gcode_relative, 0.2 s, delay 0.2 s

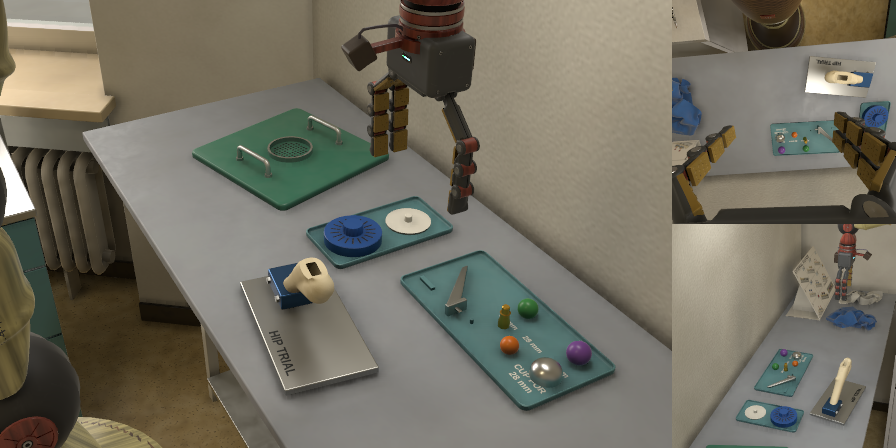R 502 56 1272, 0 0 -100, 0 100 0, 132. Base. Camera 56 -622 1759, 37 74 -56, 89 -45 0

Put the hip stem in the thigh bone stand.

G91 G1 X2.7 Y2.6 Z-2.4 A0.0 B0.0 C-0.5 S132.0
M100 (base) 2.3 1.9 0.0
